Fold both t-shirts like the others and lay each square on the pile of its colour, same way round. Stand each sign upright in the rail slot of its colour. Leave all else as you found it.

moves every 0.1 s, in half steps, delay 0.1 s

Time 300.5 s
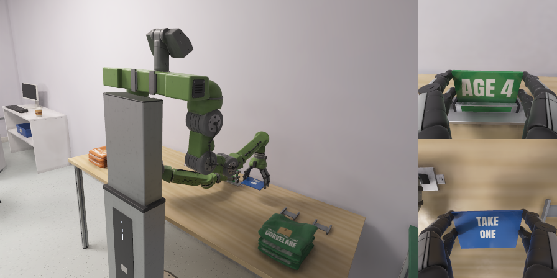C517 R577657573500600500579500438113t519436648i518565648m482565648r482436648e525612519 L545667624561509578579500438119t519567648i518432648m482432648r482567648e436636556

L491494489t500507499i500496499m500496499r500504499
L488494484t500505499i500496499m500496499r500504499
L484494483i500497499m500497499
L483494480i500498499m500498499r500502499
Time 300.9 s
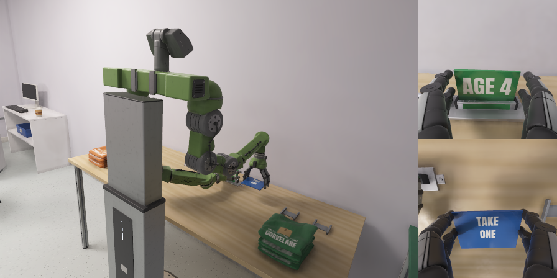C517 R577657573500600500579500438113t519436648i518565648m482565648r482436648e525612519 L544666622561509578579500438126t519574647i518429648m482428648r482571648e434636555

L481494480r500501499
L483494480
L483494480i500499500
L486494483r500501500
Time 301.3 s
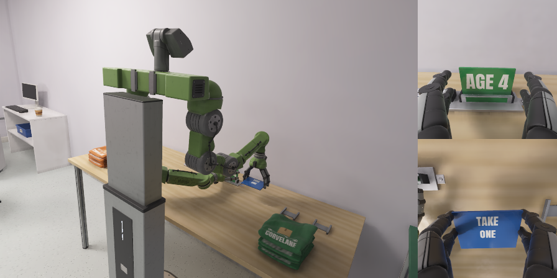C517 R577657573500600500579500438113t519436648i518565648m482565648r482436648e525612519 L540665618562509578579500438126t519574647i518427647m482427647r482573647e429636554

L487496486
hold
hold
L498498499
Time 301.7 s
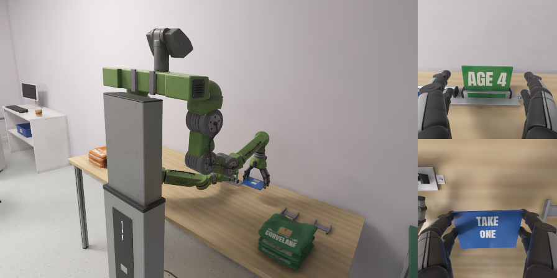C517 R577657573500600500579500438113t519436648i518565648m482565648r482436648e525612519 L538664615562509578579500438126t519574647i518426647m482426647r482574646e427636553

hold
hold
L494494498495500503500
R496496499502500499500 L492488498492500506500
R496494499503500497500 L490482499489500507500
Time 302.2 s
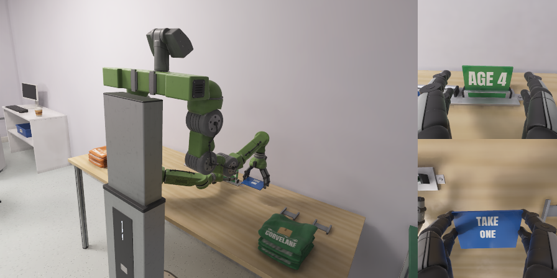C517 R577657573500600500579500438113t519436648i518565648m482565648r482436648e525612519 L538664615561512578579500438126t519574647i518426647m482426647r482574647e426636553

R494494498 L488482499489500509500
R494494498503500497500 L486482498488500511500
L485480500486500511500
R496496501502500499500 L485480502486500511500
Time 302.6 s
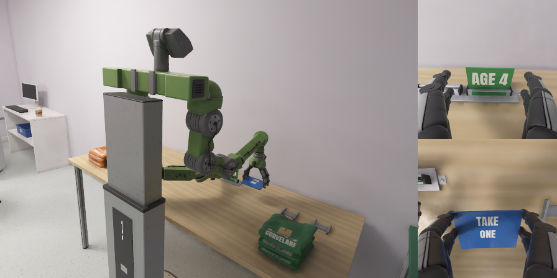C517 R577656573502600502579500438113t519436648i518565648m482565648r482436648e524613518 L535661615560523577579500438126t519574647i518426647m482426647r482574647e423635552

R495494503503500497500 L483480501486500511500
R493494502503500497500 L480480503484500512500
R491494502503500497500 L480480504484500512500
R491492502505500497500 L479480506484500512500
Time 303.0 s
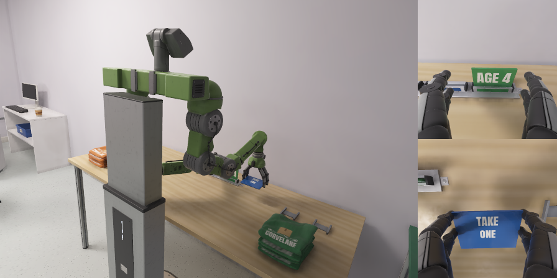C517 R576655573504600504579500438113t519436648i518565648m482565648r482436648e523614517 L532657615558536573579500438126t519574647i518426647m482426647r482574647e421632552

R491492502505500497500 L477482508483498514500
R491492503506500495500 L474482509481498515500
R490494505506500495500 L474484511481500515500
R488492507509500492500 L473486513481500515500
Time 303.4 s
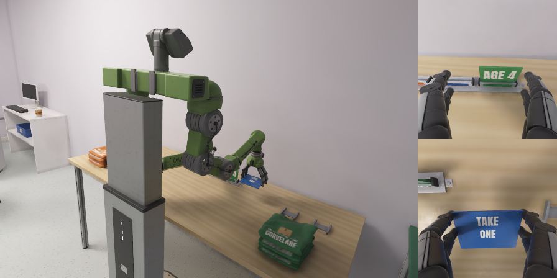C517 R574654574506599508579500438113t519436648i518565648m482565648r482436648e521615515 L527654617553551568579500438126t519574647i518426647m482426647r482574647e420629552

R483490509514500489500 L473486515481500515500
R475492514516500488500 L467488519478500517500
R472490517516500488500 L462488522478498518500
R468490522516500488500 L457490527478498518500
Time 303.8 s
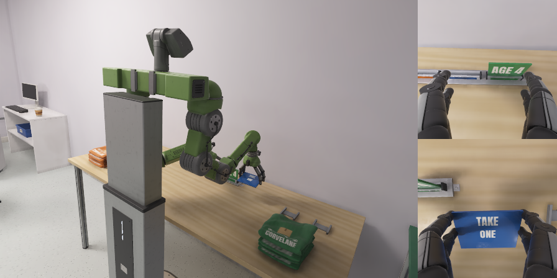C517 R571652577514597518579500438113t519436648i518565648m482565648r482436648e516618512 L521652621547566559579500438126t519574647i518426647m482426647r482574647e422626552

R465490525517500486500 L454490530478500518500
R460490530517500486500 L451488533476500518500
R457488531517500486500 L448488535476500518500
R454490534519500487500 L446490536475500520500
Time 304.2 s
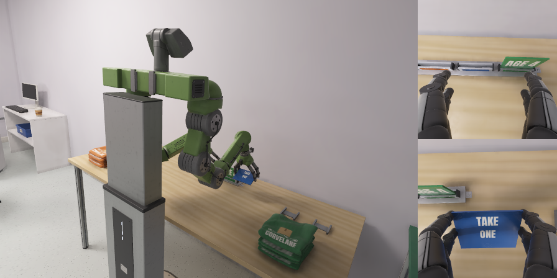C517 R563650583523593529579499438113t519436648i518565648m482565648r482436648e510623508 L511650627537580546579499438126t519574647i518426647m482426647r482574647e426622555

R454490536519500487500 L445492538477498520500
R453490538519500487500 L446492540477498520500
R453494538519500487500 L447494539475500520500
R451498538519500487500 L449494539475500520500
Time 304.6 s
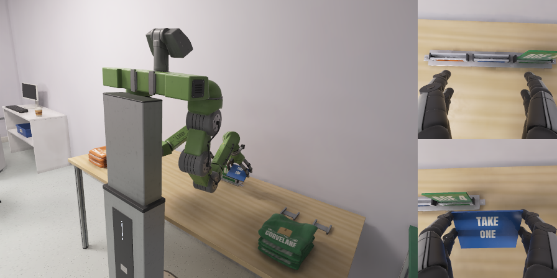C517 R554648592532586540578500438113t519436648i518565648m482565648r482436648e505626504 L499649635526591531579499438126t519574647i518426647m482426647r482574647e431617562

R453498538519498487500 L451496538477500520500
R453498538519498485500 L454498536483498516500
R451500540522500483500 L454500534488498511500
R448500543522500483500 L454502536489500509500
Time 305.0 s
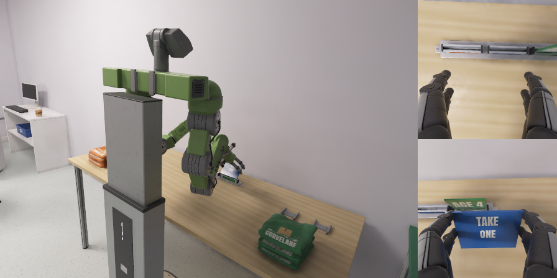C517 R545648601541576551578499438113t519436648i518565648m482565648r482436648e501629500 L488649642514598517579499439126t519574647i518426647m482426647r482574647e435611571

R445500544522498483500 L453504538491500510500
R445502546522498483500 L453506538491500508500
R446504549522500483500 L455508539491500508500
R445502551522500483500 L455508539491500508500
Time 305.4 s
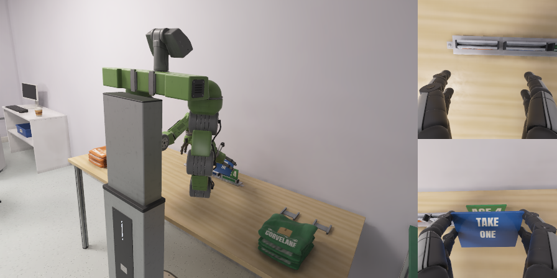C517 R533648611549561562578499438113t519436648i518564648m482565648r482436648e499631499 L478651650508599510579499438126t519574647i518426647m482426647r482574647e436607578

R445502551521498485500 L458508538491500508500
R448502547521498485500 L461510532491500508500
R453502545521500485500 L466508530491500508500
R458502542521500485500 L469508526491500508500
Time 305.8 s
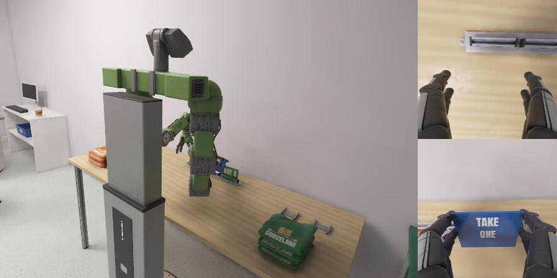C517 R522648622556546570578500438113t519436648i518564648m482565648r482436648e497633503 L470653658503600502579499438126t519574647i518426647m482426647r482574647e436604586

R463502541519498485500 L472508523493500508500
R468502537519498485500 L480506519493500508500
R476502532519498485500 L483504516494500507500
R483502530516498488500 L486504511494500505500
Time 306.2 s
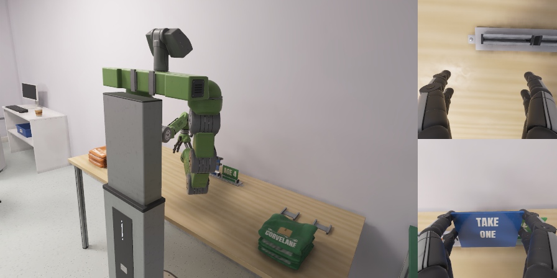C517 R515648631560529575578500438113t519436648i518564648m482565648r482436648e495634508 L464655663497600496579500438126t519574647i518426647m482426647r482574647e437600593

R487504531511500493500 L489504507
R492506533507500496500 L492502506499500502500
R496508534506500495500 L492502506
R499510531506500495500 L493502504499498502500
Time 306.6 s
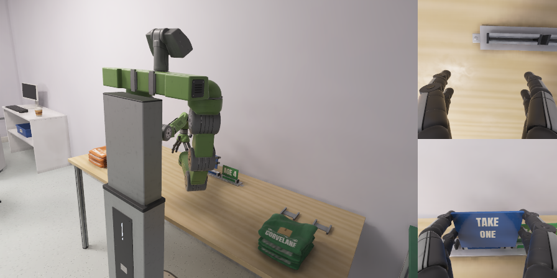C517 R513650639561520577578500438113t519436648i518564648m482565648r482436648e492633515 L462656666495600494579500438126t519574647i518426647m482426647r482574647e438599597

R503510526506500495500 L495502503
R505510518506498495500 L495500503
R507508512506498495500 L495502503500500500500
R507508506505500497500 L496500501
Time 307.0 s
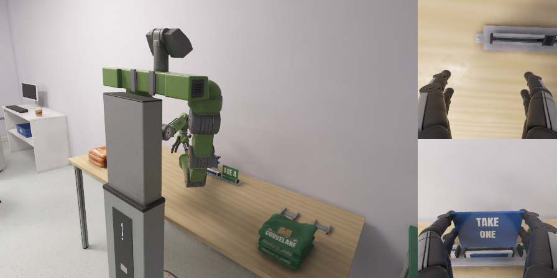C517 R513652645561515578579500438113t519436648i518564648m482565648r482436648e491632521 L460657667495600493579500439126t519574647i518426647m482426647r482574647e437599598

R505508504504500499500 L498500499498500501500
R505508504502500499500 L498500499
R505506504502500499500 L498500499
R504506501502498499500
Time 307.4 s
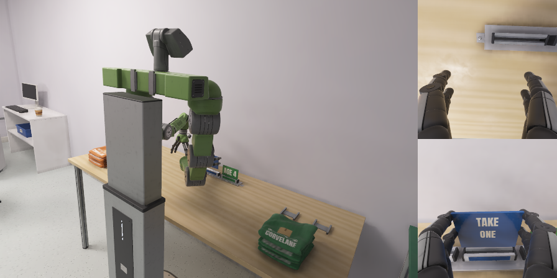C517 R514654647562512578578500438113t519436648i518564648m482565648r482436648e491631523 L460658667494599492579500439126t519574647i518426647m482426647r482574647e438598600

R503508497502498499500 L501500498
R501502496502500499500i500458501
R501498498
hold
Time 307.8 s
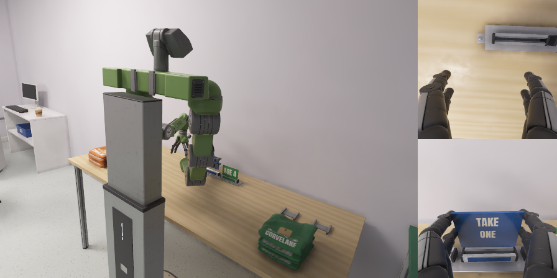C517 R515655647561510578579500438113t519436648i518564648m482565648r482436648e491631524 L460658668494599492579500439126t519574647i518426647m482426647r482574647e438598600

hold
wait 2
R502498494 L502498494
hold
hold
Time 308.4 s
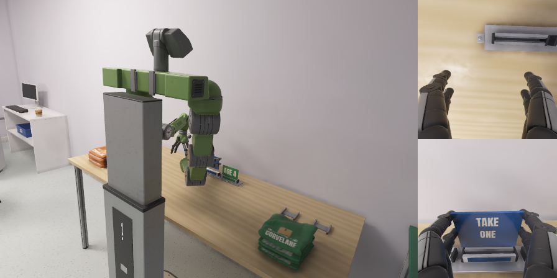C517 R515655647561510578579500438113t519436648i518565648m482565648r482436648e491631524 L460658667494599492579500439126t519574647i518426647m482426647r482574647e438598600

hold
R502502499498500501500
R506506500
R508508500495500503500
R506510500494498505500
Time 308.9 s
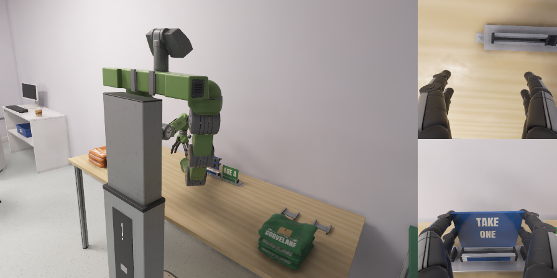C517 R515656647561511578579500438113t519436648i518565648m482565648r482436648e492631524 L460658667494599492579500439126t519574647i518426647m482426647r482574647e438599600

R504510499494498505500
R501510498
R501508498
R499508498
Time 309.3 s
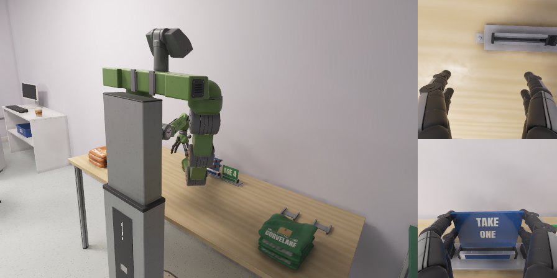C517 R516658647560515578579500439113t519436648i518565648m482565648r482436648e492631524 L460658667494599492579500439126t519574647i518426647m482426647r482574647e438599600

hold
hold
R501498496
hold
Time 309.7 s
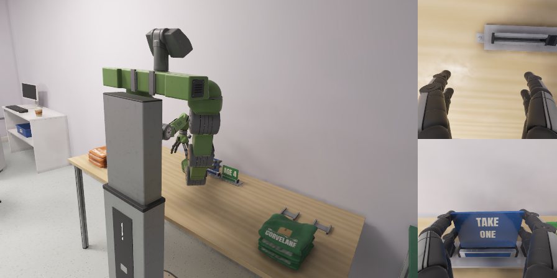C517 R516660647560515578579500439113t519436648i518565648m482565648r482436648e492631524 L460658667494599492579500439126t519574647i518426647m482426647r482574647e438599600

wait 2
R500498500
hold
R498500499
hold
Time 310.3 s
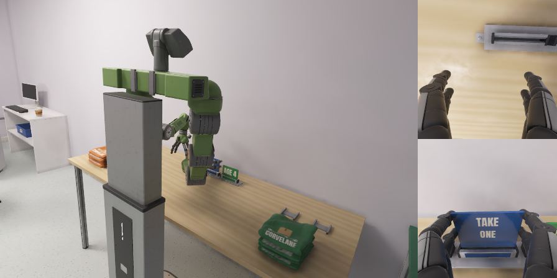C517 R516660648560515578579500439113t519436648i518565648m482565648r482436648e492631525 L460658667494599492579500439126t519574647i518426647m482426647r482574647e438599600

R501502498
R501504498
R501506496
R501504496
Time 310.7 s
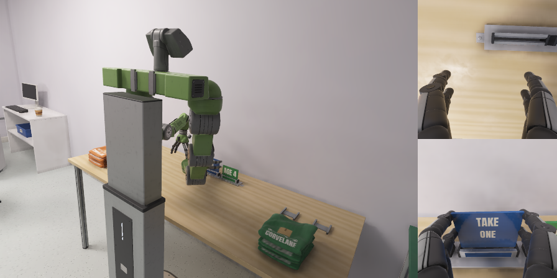C517 R516661648560515578579500439113t519436648i518565648m482565648r482436648e492631525 L460658667494599492579500439126t519574647i518426647m482426647r482574647e438599600

R501502498
hold
hold
hold
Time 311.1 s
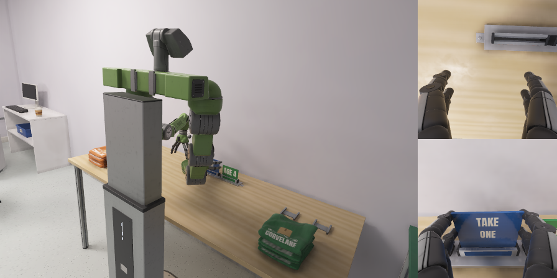C517 R516662648560515578579500439113t519436648i518565648m482565648r482436648e492631526 L460658667494599492579500439126t519574647i518426647m482426647r482574647e438599600

R499500496
R499502496
R501504496
R501504498
R501506498
